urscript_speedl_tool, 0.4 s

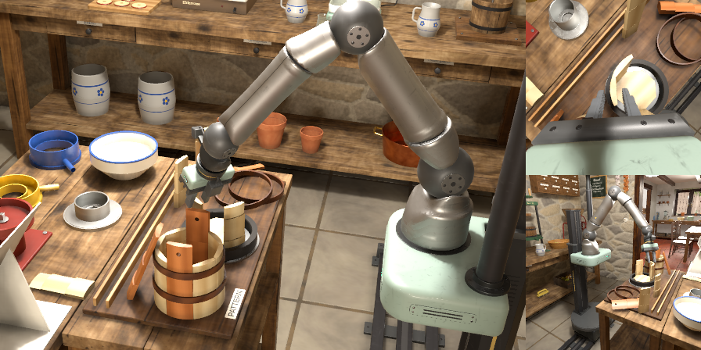R -115 881 1389, -26 89 37, 83 0 56, 32. Base. Camera 1042, 2 50 86, 100 -4 0

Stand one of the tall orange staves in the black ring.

speedl(in_tool([-0.005, -0.037, -0.115, 0.04, -0.02, 0.29]), a=5)
rq_move(174)
set_base([0.000, 0.000, 0.000])
